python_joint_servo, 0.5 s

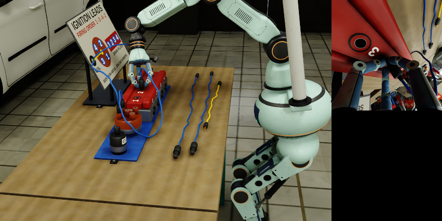R joints -7 35 75 32 70 -116, 526 199 102, -17 51 -85, -28 80 53, 13, tips 0 -12 144, 15 5 146, -15 5 146. Torso joints 211. Base. Camera 130 1872 770, 16 -89 -42, -99 -16 -3
arm.servo_j([-0.124, 0.602, 1.314, 0.566, 1.225, -2.026])
arm.gripper.move(0.013)
arm.move_thumb(0.000, -0.012, 0.144)
arm.move_index(0.015, 0.005, 0.146)
arm.move_middle(-0.015, 0.005, 0.146)
torso.move(0.211)
base.move(0.000, 0.000, 0.000)

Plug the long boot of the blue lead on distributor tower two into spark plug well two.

arm.servo_j([-0.124, 0.602, 1.312, 0.566, 1.230, -2.026])
arm.gripper.move(0.026)
arm.move_thumb(0.000, -0.023, 0.149)
arm.move_index(0.015, 0.013, 0.147)
arm.move_middle(-0.016, 0.013, 0.148)
